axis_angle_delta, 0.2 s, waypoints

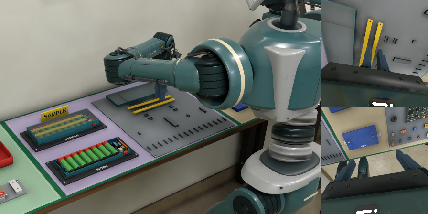R 313 -322 221, -1 -1 -100, -1 -100 1, 110. L 477 54 44, 0 0 -100, -100 1 0, 15. Base. Camera -739 1025 934, 67 -54 -52, -60 -80 5

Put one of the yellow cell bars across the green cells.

right position: 0.0 0.0 0.0
left position: 0.0 0.6 -1.1
base: 0.0 0.0 0.0
